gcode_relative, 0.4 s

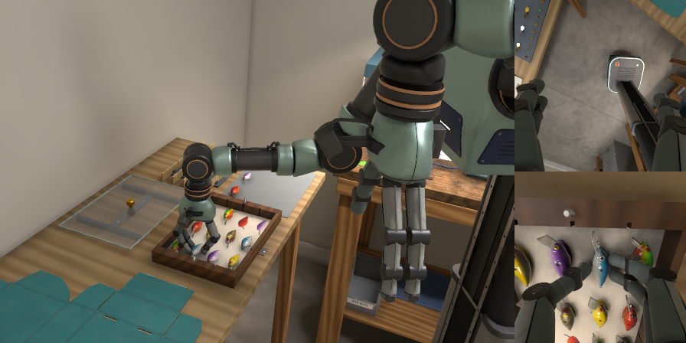R 513 -253 23, 0 0 -100, 92 -39 0, 20, tips 0 -19 145, 12 18 146, -12 18 147. L 315 327 460, 0 0 -100, 0 -100 0, 126, tips 0 75 145, 12 -74 147, -12 -74 147. Base. Camera 504 750 763, -11 -88 -46, -99 9 7

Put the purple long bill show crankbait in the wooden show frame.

T1 G91 G1 X-0.4 Y0.1 Z30.8 A0.0 B0.0 C0.0 S21.7
T1 M100 (thumb) 0.0 -1.2 0.1
